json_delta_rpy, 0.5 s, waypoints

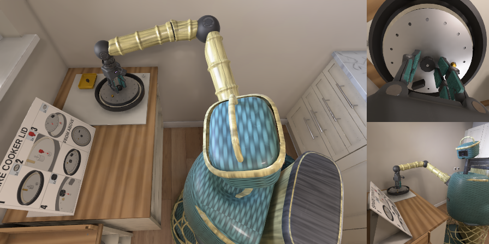R 773 -274 896, -1 0 -100, 18 98 0, 44. Base. Camera 117 228 1672, 24 -49 -84, -89 -46 1

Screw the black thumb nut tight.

{"arm": {"position": {"x": -0.2, "y": -0.4, "z": -0.2}, "rotation": {"roll": -0.1, "pitch": 0.0, "yaw": -9.0}, "grip": 0.00}}
